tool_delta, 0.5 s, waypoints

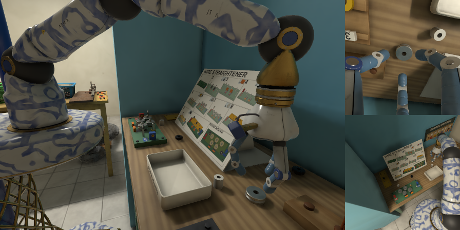R 181 214 288, 0 100 0, 2 0 100, 52, tips 0 -34 146, 29 17 147, -29 17 147. Base. Camera 280, 0 29 96, 100 -1 0

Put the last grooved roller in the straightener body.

R501502549500500500499t500500500i500500500m500500500 B500500500
